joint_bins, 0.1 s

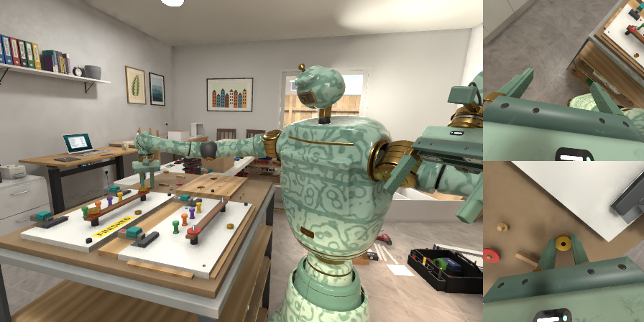R joints 81 56 -41 45 104 -126 -64, 549 -608 37, 0 0 -100, 100 -1 0, 29. L joints 149 100 -89 134 146 -115 55, 369 372 254, 54 -22 -81, -38 -92 -1, 110. Torso joints 227. Base. Camera 809 489 376, -57 -80 -20, -81 58 2

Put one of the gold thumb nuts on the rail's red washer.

133 129 128 134 137 114 132 0 128 128 128 128 128 128 128 255 128 128 128 128
